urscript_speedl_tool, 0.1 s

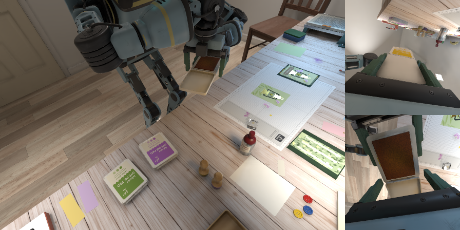R 77 380 547, 0 100 -1, 91 0 -41, 110. L 98 399 599, -42 0 -91, 91 -1 -42, 94. Camera 1285, -7 74 67, 100 9 0

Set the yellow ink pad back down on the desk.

speedl(in_tool([0.043, -0.002, 0.005, 0.00, 0.00, 0.00]), a=5) # right
rq_move(0) # right
speedl(in_tool([0.000, 0.000, 0.000, 0.00, 0.00, 0.00]), a=5) # left
rq_move(65) # left
